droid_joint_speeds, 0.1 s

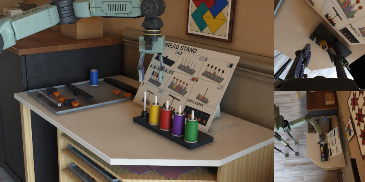R joints -13 103 88 86 77 93 72, 713 -290 187, 1 0 -100, 57 -82 1, 54. Torso joints 603. Base. Camera -231 -1182 538, 67 68 -30, 72 -69 2

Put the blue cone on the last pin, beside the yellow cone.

[-0.50, 0.08, -0.15, 0.25, -0.09, 0.09, 0.13, 0.55, 0.000, 0.000, 0.000, 0.00]
